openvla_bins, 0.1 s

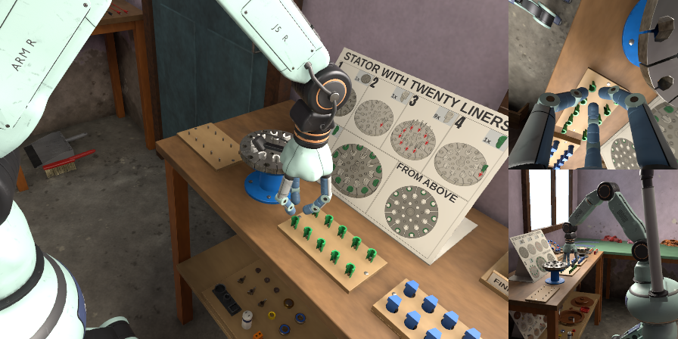R 85 68 750, -7 80 60, 78 -33 53, 19, tips 0 -17 146, 15 9 147, -15 9 146. Base. Camera 568, 7 -80 -60

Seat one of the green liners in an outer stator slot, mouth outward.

128 132 131 128 128 128 35 128 128 128 128 128 128 128 128 128 128 128 128
